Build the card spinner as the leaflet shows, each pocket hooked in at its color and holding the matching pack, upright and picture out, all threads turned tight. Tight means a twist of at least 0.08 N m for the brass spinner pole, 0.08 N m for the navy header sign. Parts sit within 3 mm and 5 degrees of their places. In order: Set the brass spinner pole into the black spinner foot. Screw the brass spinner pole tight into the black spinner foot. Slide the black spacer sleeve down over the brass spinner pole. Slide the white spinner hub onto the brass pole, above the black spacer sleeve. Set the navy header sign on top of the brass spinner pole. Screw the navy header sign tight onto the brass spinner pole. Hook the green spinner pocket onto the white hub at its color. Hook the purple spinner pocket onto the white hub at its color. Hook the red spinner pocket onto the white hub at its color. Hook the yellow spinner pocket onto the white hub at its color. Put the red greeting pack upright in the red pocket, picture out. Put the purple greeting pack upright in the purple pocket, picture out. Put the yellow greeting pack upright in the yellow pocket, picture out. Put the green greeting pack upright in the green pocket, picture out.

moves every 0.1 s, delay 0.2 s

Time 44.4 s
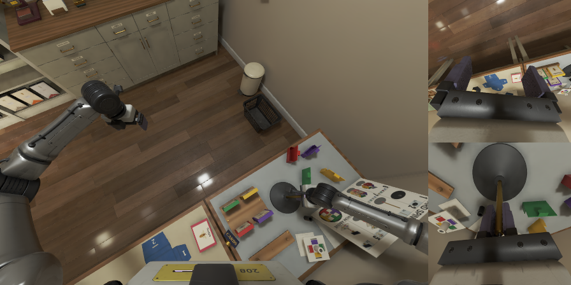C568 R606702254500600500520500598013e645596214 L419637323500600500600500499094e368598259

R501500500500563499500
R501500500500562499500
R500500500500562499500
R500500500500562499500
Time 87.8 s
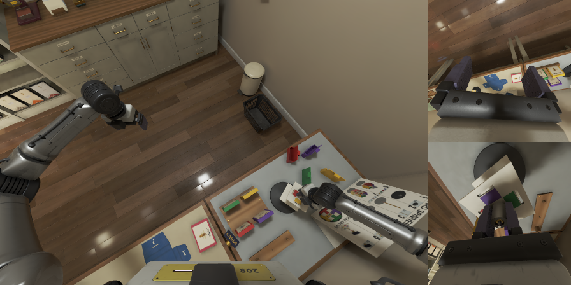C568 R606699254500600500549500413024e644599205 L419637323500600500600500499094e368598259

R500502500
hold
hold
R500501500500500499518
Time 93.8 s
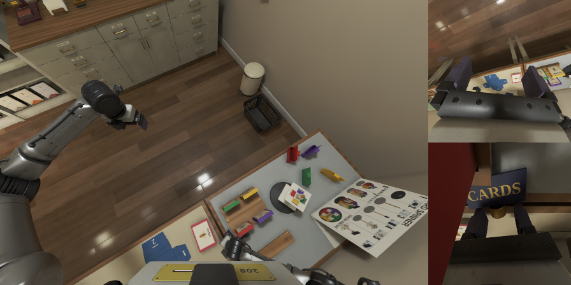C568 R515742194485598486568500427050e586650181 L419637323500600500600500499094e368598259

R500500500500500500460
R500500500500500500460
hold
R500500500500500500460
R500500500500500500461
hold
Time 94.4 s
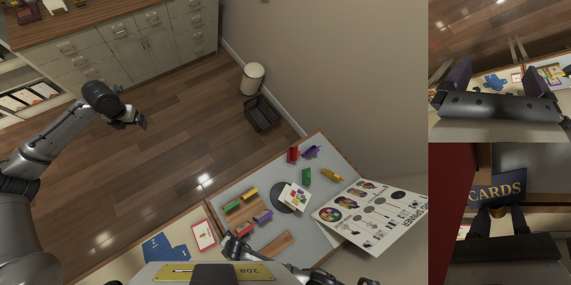C568 R515742194485598486568500427035e586650181 L419637323500600500600500499094e368598259

hold
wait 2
R500496500
R500492500
R500483500
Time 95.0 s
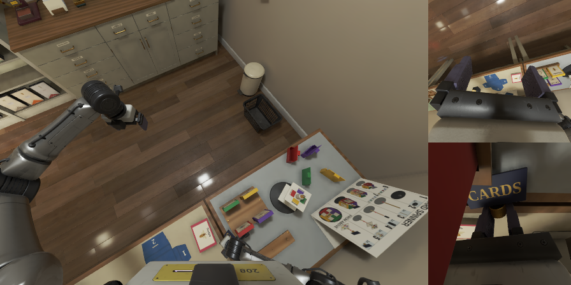C568 R515742194485598486568500427025e586650181 L419637323500600500600500499094e368598259

R500475500
R500463500
R501455500e518491493
R501448501501500500500e518490494
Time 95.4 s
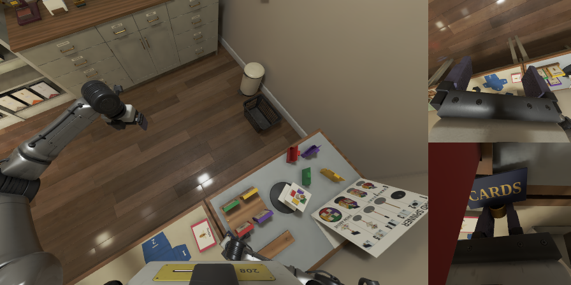C568 R515735194485598485568500427025e589649180 L419637323500600500600500499094e368598259

R504445502502499499500e517490493
R511449507504497496500e516490495
R521456513508495492500e516491499
R533467522513492487500e518491505
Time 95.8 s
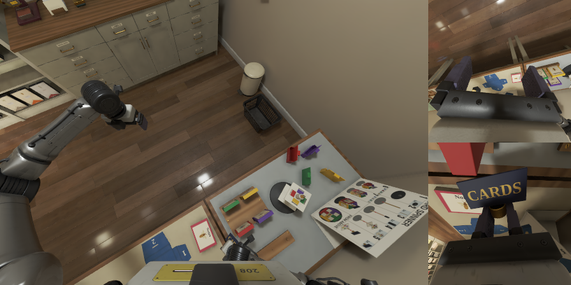C568 R516715195486598487569500427025e596644176 L419637323500600500600500499094e368598259

R543475529518490484500e522490509
R549481534521488483500e526488512
R552483536523487482500e530484514
R553484536525487483500e532480515
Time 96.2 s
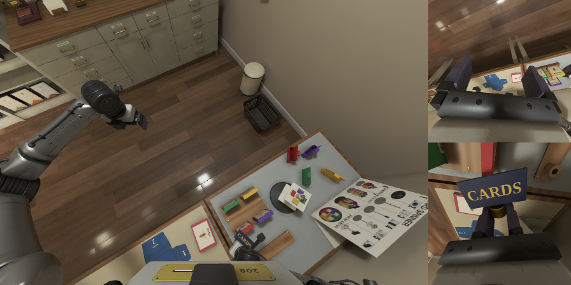C568 R528700203502600503576500435025e604640178 L419637323500600500600500499094e368598259

R553483537526487484500e534476515
R552482537526487485500e535473514
R551481537527487487500e535469515
R550481537528487488500e534467515
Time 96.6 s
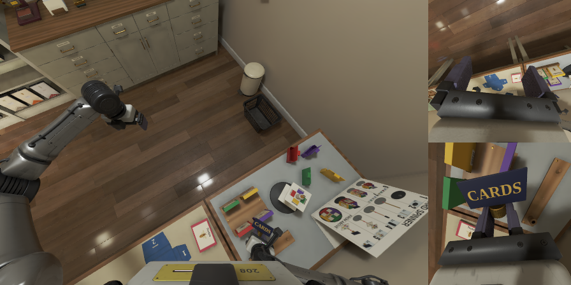C568 R550693217522590538586500450025e618632183 L419637323500600500600500499094e368598259

R550480536528487489500e532465516
R549479536528487491500e529464516
R548480535529487492500e525465516
R548479534529487493500
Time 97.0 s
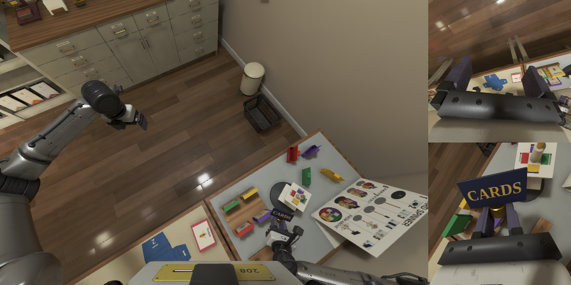C568 R571685232525564573594500467025e632619190 L419637323500600500600500499094e368598259

R547479533529488495500
R545484531528488497500
R540491527525489498500
R531503521519492499500
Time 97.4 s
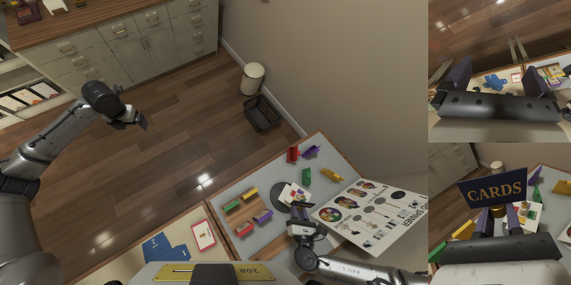C568 R591676246515527595599500485025e641605196 L419637323500600500600500499094e368598259

R521514515514495499500
R511524508508497500500
R504526503
R501521500
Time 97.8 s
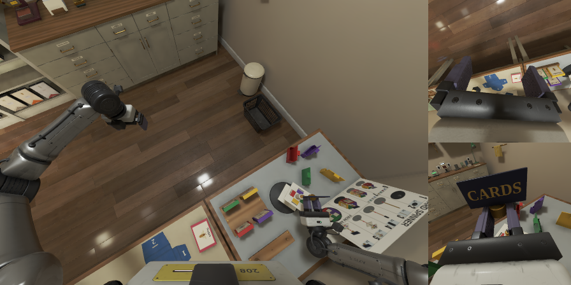C568 R605677255502498600600500498025e641606198 L419637323500600500600500499094e368598259

R500513500
hold
hold
R500500500
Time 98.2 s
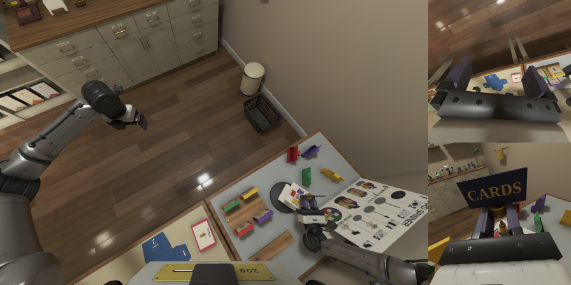C568 R606685256501495600600500499025e637613198 L419637323500600500600500499094e368598259

hold
R500501500
R500505500501500499500
R500509500
R500509500
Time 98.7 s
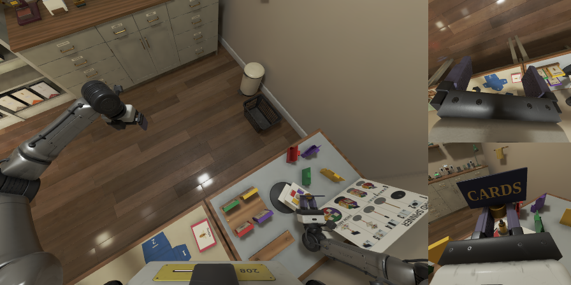C568 R606686256501495600600500499025e637613198 L419637323500600500600500499094e368598259

R501506500
hold
R500501499
R500502499
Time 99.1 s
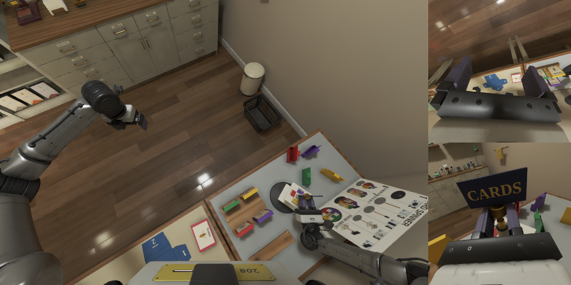C568 R606689256501494600600499499025e635616198 L419637323500600500600500499094e368598259

R500504500
R500504500
R500504500
hold
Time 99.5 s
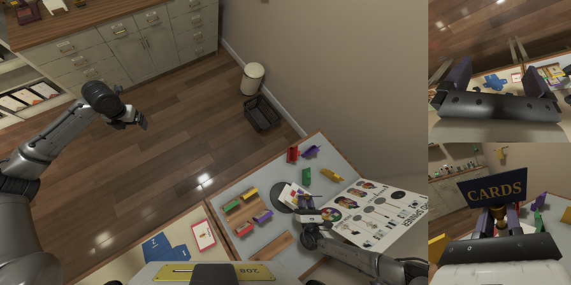C568 R606690256501494600600499499025e634617198 L419637323500600500600500499094e368598259

R500501500
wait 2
R500501500
R500502500501500500519
hold
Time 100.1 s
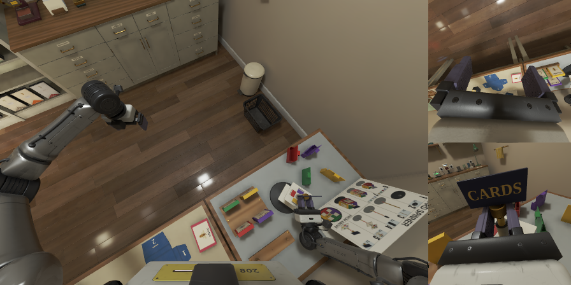C568 R606691256501494600600500499025e634618198 L419637323500600500600500499094e368598259

hold
hold
hold
R500501500
